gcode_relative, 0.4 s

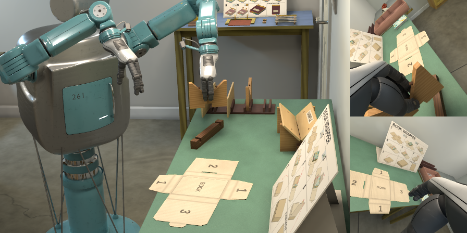R 585 -59 276, 0 0 -100, 100 0 0, 96, tips 15 -12 123, 21 106 124, 4 106 125. L 538 255 157, -12 8 -99, -83 53 14, 6, tips 16 -36 124, 22 -57 125, 4 -57 126. Base. Camera 2028 -837 777, -79 51 -35, 56 83 -6

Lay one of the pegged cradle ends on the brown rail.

T2 G91 G1 X13.6 Y-51.2 Z-17.2 A-0.3 B-0.2 C-16.5 S0.0
